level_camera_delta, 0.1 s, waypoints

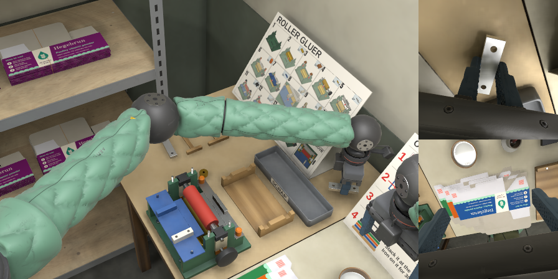R 336 800 476, 0 100 0, 49 0 -87, 110. L 380 1072 844, 0 100 0, -16 0 -99, 21. Base. Camera 1103, 1 73 69, 100 -1 0

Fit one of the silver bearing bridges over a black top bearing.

R499499500500500500500 L472470483499500500479 B500499500
